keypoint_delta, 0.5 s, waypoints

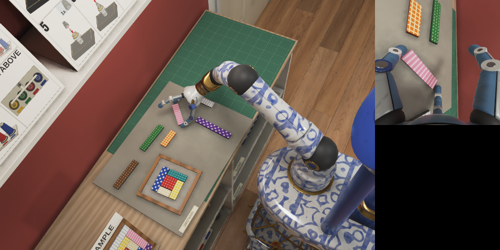R -190 1397 876, -78 58 -23, -52 -40 76, 131, tips 0 -73 146, 64 37 147, -63 38 147. Base. Camera 1447, -8 86 50, 100 9 0

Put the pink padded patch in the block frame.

R500504499493496511507505491t500504501i493496501m507495501
